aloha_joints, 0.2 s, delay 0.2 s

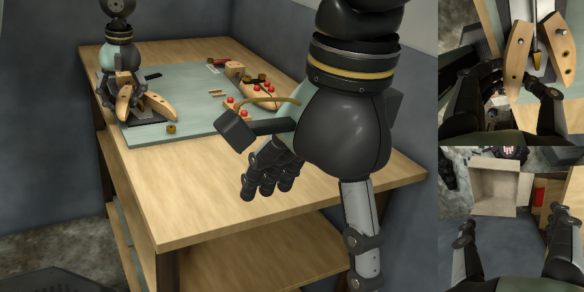R joints 6 120 -20 106 -67 25 15, 375 -570 220, 0 0 -100, 0 100 0, 126, tips 0 -75 145, 23 74 147, 0 74 147, -23 74 147. L joints 101 19 -118 131 -65 -6 1, 335 89 53, -3 0 -100, 96 -29 -3, 28, tips 0 24 144, 23 -21 146, 0 -21 146, -23 -19 146. Torso joints 746. Base. Camera 181 -767 467, 38 76 -53, 91 -41 6
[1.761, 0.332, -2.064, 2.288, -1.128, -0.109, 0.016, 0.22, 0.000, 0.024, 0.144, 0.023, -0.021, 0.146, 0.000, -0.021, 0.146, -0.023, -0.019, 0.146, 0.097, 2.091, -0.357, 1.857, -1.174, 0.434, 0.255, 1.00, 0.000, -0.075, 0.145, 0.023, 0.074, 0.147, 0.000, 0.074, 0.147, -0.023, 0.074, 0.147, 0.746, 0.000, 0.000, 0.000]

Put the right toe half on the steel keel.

[1.723, 0.302, -2.087, 2.257, -1.130, -0.146, 0.015, 0.10, 0.000, -0.009, 0.128, 0.023, -0.001, 0.139, 0.000, 0.000, 0.138, -0.023, 0.000, 0.138, 0.098, 2.092, -0.358, 1.857, -1.174, 0.434, 0.255, 1.00, 0.000, -0.075, 0.145, 0.023, 0.074, 0.147, 0.000, 0.074, 0.147, -0.023, 0.074, 0.147, 0.746, 0.000, 0.000, 0.000]
